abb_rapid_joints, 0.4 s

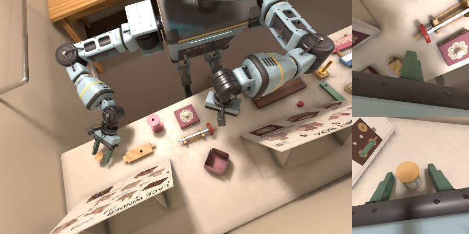R joints 105 93 -96 122 16 -67 -79, 474 -589 34, 60 -59 -54, -70 -71 -1, 68. L joints 127 5 -82 89 94 -99 48, 474 -43 132, 0 0 -100, -58 -81 0, 0. Torso joints 313. Base. Camera 766 -182 798, -45 -4 -89, 21 97 -15
T_ROB_R: MoveAbsJ [105.0,93.5,-95.7,121.8,15.6,-66.6,-79.2], vmax, fine, tool0;
T_ROB_R: g_MoveTo 68.2;
T_ROB_L: MoveAbsJ [126.9,5.5,-81.7,88.8,93.7,-98.9,48.2], vmax, fine, tool0;
T_ROB_L: g_MoveTo 0.0;
Set_torso [312.8];
Set_base [0.0,0.0,0.0];

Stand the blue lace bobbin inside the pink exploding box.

T_ROB_R: MoveAbsJ [110.9,91.2,-85.2,109.0,61.2,-70.0,-111.1], vmax, fine, tool0;
T_ROB_L: MoveAbsJ [126.9,5.4,-81.8,88.8,93.7,-98.9,48.2], vmax, fine, tool0;
T_ROB_L: g_MoveTo 0.1;
Set_base [0.1,0.0,0.0];
